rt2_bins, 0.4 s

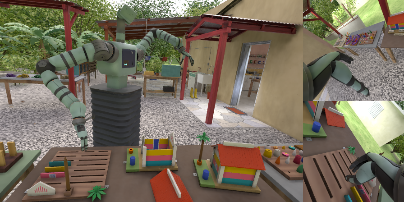R 123 -514 817, 1 0 -100, 76 -65 0, 18, tips 13 24 105, 18 55 105, 4 55 105. L 433 353 1231, 0 0 -100, -100 0 0, 81, tips 13 10 103, 18 -89 104, 3 -90 105. Base. Camera 679 -1042 1280, -35 90 -27, 92 38 6

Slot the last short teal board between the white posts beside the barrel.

0 75 95 109 128 129 87 197 128 128 128 128 128 128 128 128 128 128 128 128 128 128 128 0 128 128 128 128 128 128 128 128 128 128 128 128
